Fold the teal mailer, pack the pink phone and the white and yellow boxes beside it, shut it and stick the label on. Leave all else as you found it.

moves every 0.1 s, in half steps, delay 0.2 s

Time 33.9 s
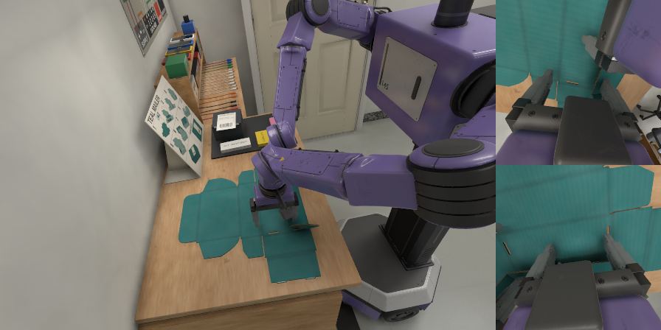C542 R494659386478598498492500600094e531546440 L495655356496600500600504509094e551566302

L555458499e535476467
L572468495
L568490469499502498500
L551508437499500496500
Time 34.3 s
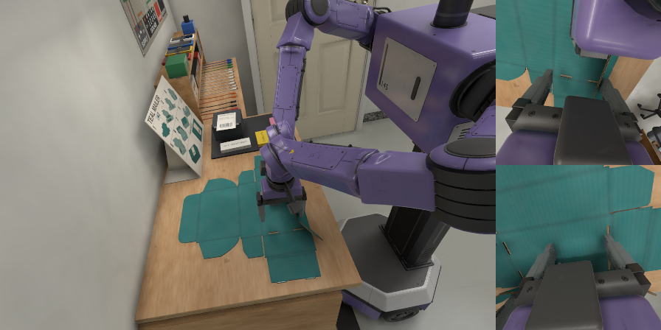C542 R494659386479598498492500600094e531546440 L505648355494600500600506507094e556562296

L527524414501498490500
L508532412502492489500e544526461
L492526428502478492500
L484516451499466496495
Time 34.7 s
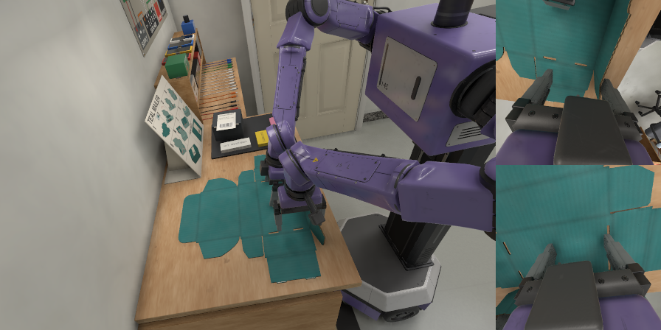C542 R494659386478598498492500600094e531546440 L510650343498600500600502509094e565564288

L479506468499456498500
L478504478499454498488
L478504486500452500500
L477502494500454500492
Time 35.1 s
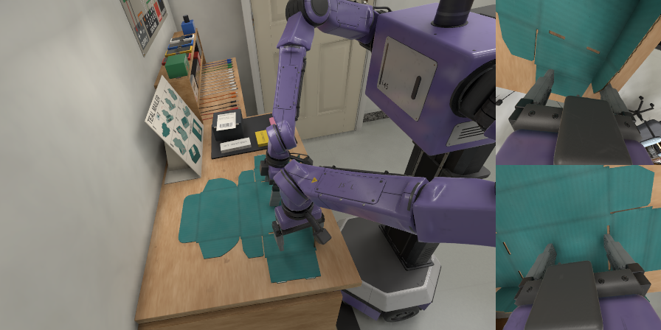C542 R494659386479598498492500600094e531546440 L508652336500600500593500536080e567564287

L476502504500454500500
L477502513500454500491e481496515
L481504522500454500500
L484504530500454500496
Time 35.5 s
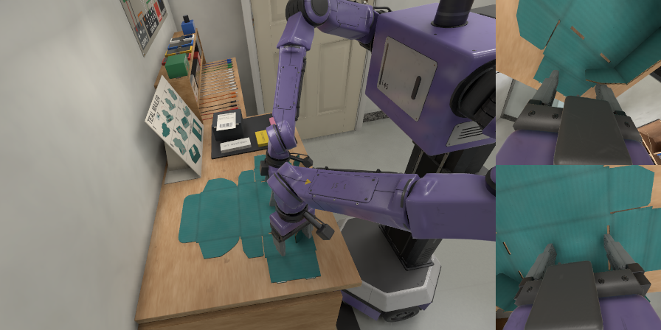C542 R494659386478598498492500600094e531546440 L505652336500600500581500558064e564563289

L490502536500454500500
L496502541500452500500
L505502540500452500500
L515504536502452499500e488486515
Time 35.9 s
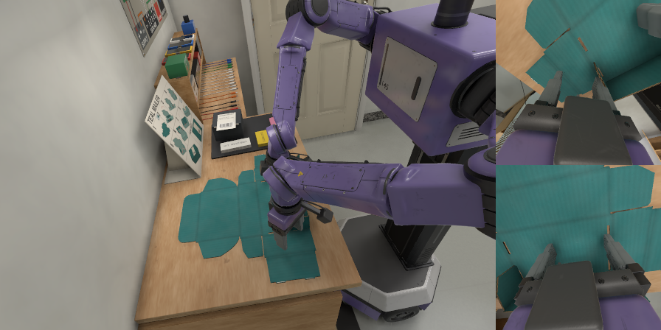C542 R494659386478598498492500600094e531546440 L503652343500600500561500579060e560560293

L520504530502454499500e496490508
L522504526502454499500e497490507
L525502522500456500500e501484504
L529502521500458500500e500482507
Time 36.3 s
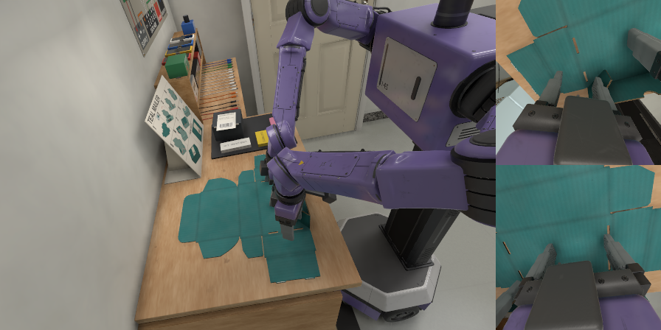C542 R494659386479598498492500600094e531546440 L507652348500600500535500594059e558558296

L531502518500464500500e504484502
L528504513502470499500
L518504505502480499500
hold
